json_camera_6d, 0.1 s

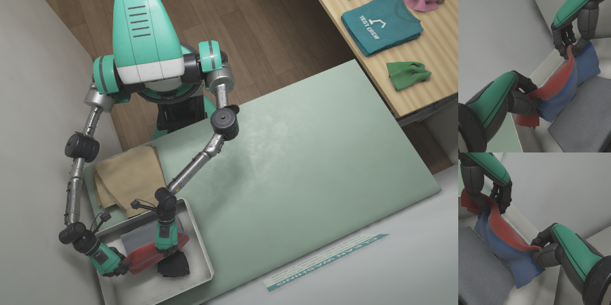R -372 392 983, 22 44 87, 65 60 -46, 1, tips 15 42 123, 21 59 126, 3 58 125, -12 51 122, -27 53 109. L -234 337 1003, -4 51 86, 4 -86 51, 7, tips 19 -40 123, 22 -63 126, 4 -62 125, -12 -56 122, -27 -58 109. Base. Camera 1206, -2 -29 -96
{"right": {"position": [-0.372, 0.392, 0.983], "rotation": [0.725, -0.671, 0.153, 0.652, 0.599, -0.464], "gripper": 0.001, "thumb": [0.015, 0.042, 0.123], "index": [0.021, 0.059, 0.126], "middle": [0.003, 0.058, 0.125], "ring": [-0.012, 0.051, 0.122], "little": [-0.027, 0.053, 0.109]}, "left": {"position": [-0.234, 0.337, 1.003], "rotation": [-0.998, -0.053, -0.015, 0.038, -0.858, 0.513], "gripper": 0.007, "thumb": [0.019, -0.040, 0.123], "index": [0.022, -0.063, 0.126], "middle": [0.004, -0.062, 0.125], "ring": [-0.012, -0.056, 0.122], "little": [-0.027, -0.058, 0.109]}, "base": [0.000, 0.000, 0.000]}

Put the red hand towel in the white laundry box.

{"right": {"position": [-0.377, 0.386, 1.004], "rotation": [0.726, -0.672, 0.147, 0.657, 0.614, -0.437], "gripper": 0.000, "thumb": [0.019, 0.072, 0.107], "index": [0.019, 0.037, 0.117], "middle": [0.005, 0.047, 0.121], "ring": [-0.012, 0.051, 0.122], "little": [-0.027, 0.053, 0.109]}, "left": {"position": [-0.239, 0.331, 1.024], "rotation": [-0.999, -0.052, -0.017, 0.037, -0.871, 0.490], "gripper": 0.000, "thumb": [0.020, -0.071, 0.107], "index": [0.020, -0.042, 0.118], "middle": [0.004, -0.053, 0.121], "ring": [-0.012, -0.053, 0.120], "little": [-0.027, -0.058, 0.109]}, "base": [0.000, 0.000, 0.000]}
